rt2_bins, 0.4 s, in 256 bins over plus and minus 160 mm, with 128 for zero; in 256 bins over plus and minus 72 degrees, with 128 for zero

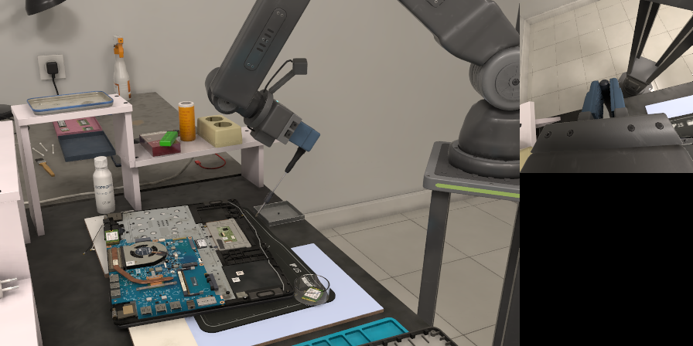R 311 -23 171, -65 -51 -56, -61 79 0, 15. Camera 42 901 477, 34 -87 -36, -93 -36 0

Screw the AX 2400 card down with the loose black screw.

0 131 130 120 128 128 128 224
